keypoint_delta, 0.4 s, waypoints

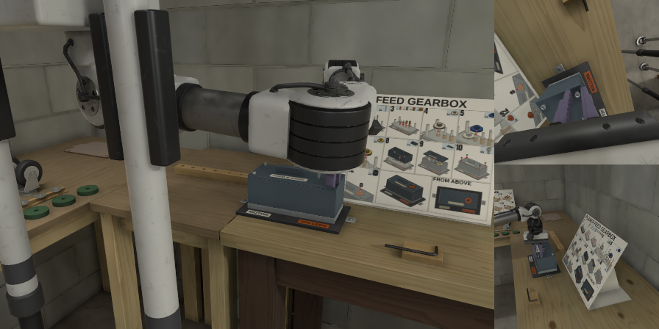R 189 290 786, -1 100 1, -58 0 -81, 17. Base. Camera 399, 0 31 95, 100 1 0

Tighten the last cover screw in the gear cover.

R500500499469500508532500497 B500500500
